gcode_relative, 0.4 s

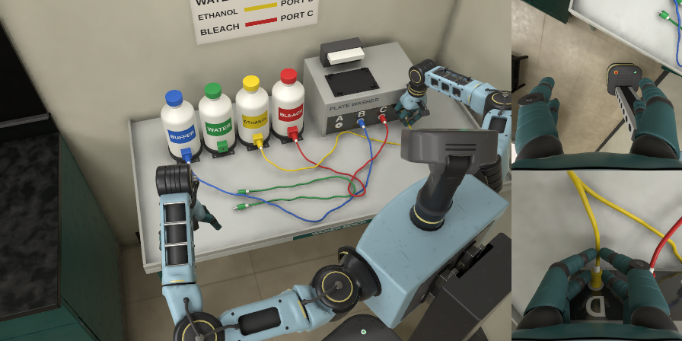R 468 -545 53, 3 -1 -100, 39 92 0, 1, tips 18 -7 132, 19 11 132, -19 13 130, -19 -14 130. L 410 365 316, 0 0 -100, 0 -100 0, 112, tips 19 66 131, 19 -66 131, -19 -66 131, -19 66 131. Base. Camera -165 574 1325, 50 -35 -79, -62 -79 -4

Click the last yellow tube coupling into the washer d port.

T1 G91 G1 X0.9 Y-1.0 Z1.0 A0.0 B0.0 C0.0 S8.8
T1 M100 (thumb) 0.6 -45.9 23.6
T1 M100 (index) 0.0 53.4 38.0
T1 M100 (middle) 0.0 49.2 34.3
T1 M100 (ring) 0.0 -47.3 34.0
T2 G91 G1 X-0.3 Y0.2 Z0.1
